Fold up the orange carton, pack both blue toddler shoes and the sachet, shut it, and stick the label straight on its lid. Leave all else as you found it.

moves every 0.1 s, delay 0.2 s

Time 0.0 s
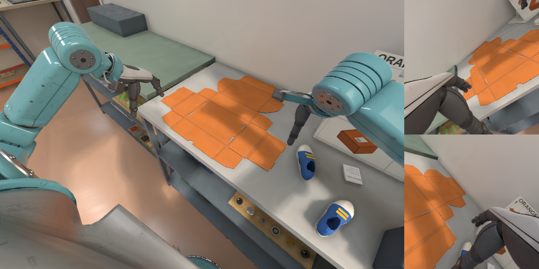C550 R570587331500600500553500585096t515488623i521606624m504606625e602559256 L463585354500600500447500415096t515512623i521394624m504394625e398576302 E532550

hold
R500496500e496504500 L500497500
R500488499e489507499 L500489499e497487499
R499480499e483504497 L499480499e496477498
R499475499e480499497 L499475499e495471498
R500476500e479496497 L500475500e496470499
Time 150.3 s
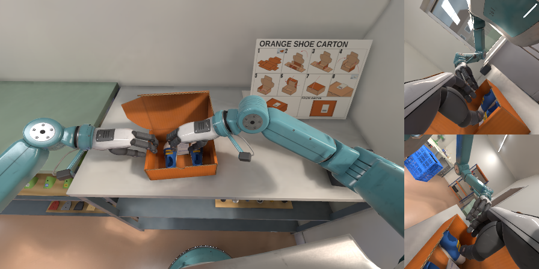C552 R488605321465592516406467490031t515524625i521570626m504570626e595588293 L462606318552584518416553493031t515476624i521430625m504430625e392587247 E490552

R463510497501500493500 L459505513498502483500
R481519498 L468506518498503482500
R495520500500501499500 L476505524498503482500
R499516500 L481505528498502483500
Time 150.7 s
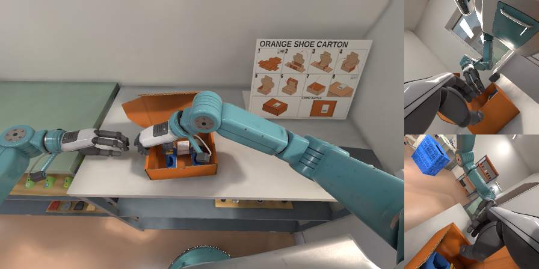C552 R470608319477596518403479490031t515524625i521570626m504570626e572588302 L443607321570570514430571493031t515476624i521430625m504430625e392588244 E490552

R501512500500500499500 L488504536499496488500
R502510500500499498500 L497504544499490495500
R503512501500500497500 L507503549499486501500
R503515501500500496500 L516502548499486505500
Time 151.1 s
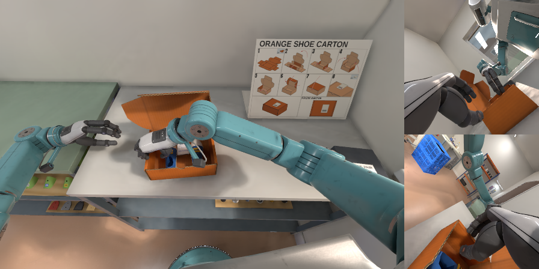C552 R469613319478596518403479490031t515524625i521570625m504570626e570590300 L436608333583553516448585491031t515476624i521430625m504430625e402588261 E490552

L524503532
R503515501 L529504513500500501500
L521503494500507499500
L508501481501511499500e498500498
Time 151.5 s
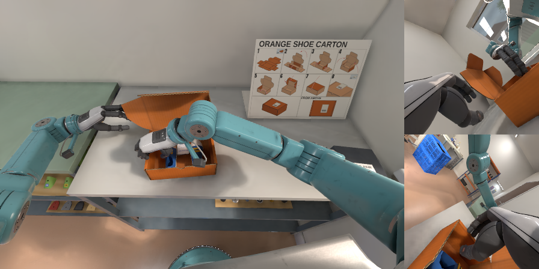C552 R469613319478596519403480489032t515524625i521571625m504570626e570590300 L443609349578556527447583482031t515476624i521430625m504430625e408585271 E490552

L504500475502509502500e488507483
Ri501498501 L508499474503504505500e482515468
L516498476503498508500e480518460
L522497480504495510500e482514460
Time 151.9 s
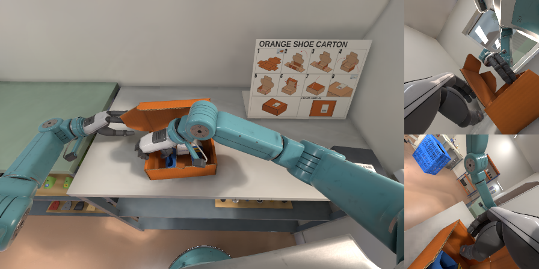C552 R469613319477596518403479489032t515524625i521571625m504570626e570590300 L447609341580557519444582490031t515476624i521431625m504430625e408587268 E490552

Ri501498500 L528496488505493511500i501498501e486509469
L530495495506492512500e490504479
L530495504507492513500
L529496510507492513500
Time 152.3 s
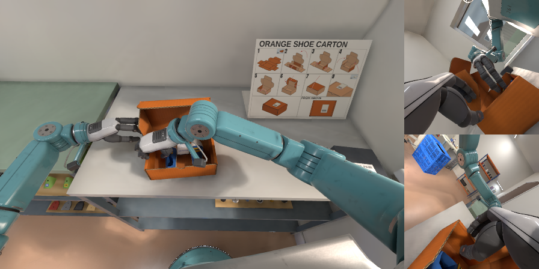C552 R469613319477596518403479489031t515524625i521570625m504570626e570590300 L456608335569567529433573490030t515476624i521431625m504431625e401592254 E490552

L525497517507493512500m500497501
R503515501 L518499520506494510500m500496501
L510500515503497506500
Ri502497501 L503500506501499502500m500496502
